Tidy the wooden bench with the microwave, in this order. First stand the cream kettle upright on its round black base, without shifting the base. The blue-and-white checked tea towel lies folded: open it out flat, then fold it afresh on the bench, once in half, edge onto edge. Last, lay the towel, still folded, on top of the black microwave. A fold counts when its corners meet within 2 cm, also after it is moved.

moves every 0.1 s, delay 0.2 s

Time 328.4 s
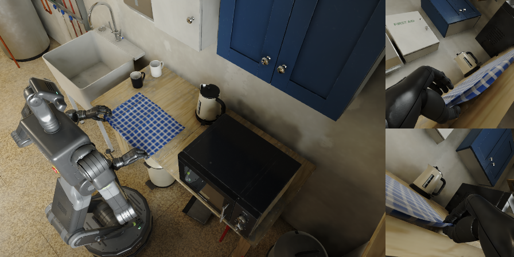C553 R433844463572561533556421526000t515539625i521550626m504548626r487547622l473586610e422825371 L368842531581557509443582493036t515479625i521428625m504428625r488428622l472427609e270811472

L499501500t499495500i500505500m500505500r500504500l500505500
Lt500494500i500505500m500505500r500505500l500505500
L499501500t500494499i500505500m500505500r500505500l500505500
Lt500494499i500505500m500505500r500505500l500505500
L500501499t499494500i500505500m500505500r500505500l500505500
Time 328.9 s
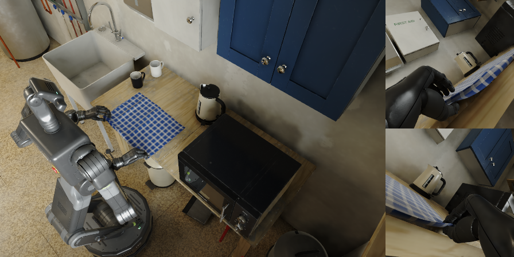C553 R433844463572561533556421526000t515539625i521550626m504548626r487547622l473586610e422825371 L367843531581557509443582493022t515473625i521436625m504436625r488436622l472434609e269811472

L500501499t499496500i500505500m500505500r500505500l500505500
L499501500t499495500i500505500m500505500r500505500l500505500
Lt500494500i500506500m500505500r500505500l500505500
L500499500t500494500i500506500m500505500r500505500l500505500
Lt500494500i500506500m500505500r500505500l501505500
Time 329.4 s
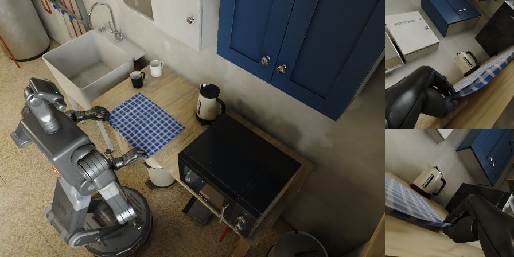C553 R433844463572561533556421526000t515539625i521550626m504548626r487547622l473586610e422825371 L366844531581558509443582493006t515466625i521444626m504444625r488444622l472443609e269811471

Lt499493499i500506499m500505500r500506500l501506500
L502499500t499492499i500506498m500506499r500506500
L502499500i500504499m500504499l500503500
Lt501483495i499509497m501505498
Lt502474490i498514495m501507496
